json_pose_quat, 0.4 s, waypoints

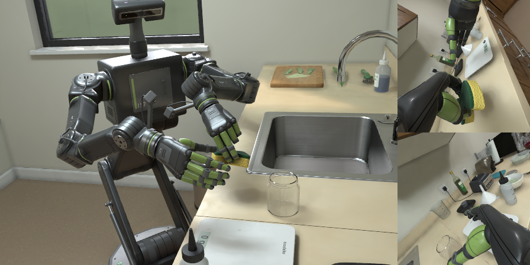R 739 -125 165, 31 89 -34, 94 -33 1, 96, tips 15 -12 123, 21 106 124, 4 106 125, -13 107 122, -28 104 102. L 639 -24 106, 35 29 -89, -89 40 -22, 22, tips 15 -26 124, 24 -64 125, 6 -62 125, -10 -42 56, -22 -41 51. Camera 1451 -561 572, -81 45 -38, 51 86 -7
{"right": {"position": [0.739, -0.125, 0.165], "rotation": [0.331, -0.665, -0.475, -0.471], "gripper": 0.096, "thumb": [0.015, -0.012, 0.123], "index": [0.021, 0.106, 0.124], "middle": [0.004, 0.106, 0.125], "ring": [-0.013, 0.107, 0.122], "little": [-0.028, 0.104, 0.102]}, "left": {"position": [0.639, -0.024, 0.106], "rotation": [0.232, -0.547, 0.804, 0.020], "gripper": 0.022, "thumb": [0.015, -0.026, 0.124], "index": [0.024, -0.064, 0.125], "middle": [0.006, -0.062, 0.125], "ring": [-0.010, -0.042, 0.056], "little": [-0.022, -0.041, 0.051]}}

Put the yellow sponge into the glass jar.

{"left": {"position": [0.679, -0.008, 0.141], "rotation": [0.165, -0.601, 0.776, -0.099], "gripper": 0.013, "thumb": [0.015, -0.031, 0.124], "index": [0.023, -0.059, 0.124], "middle": [0.006, -0.057, 0.124], "ring": [-0.010, -0.043, 0.058], "little": [-0.021, -0.041, 0.053]}}
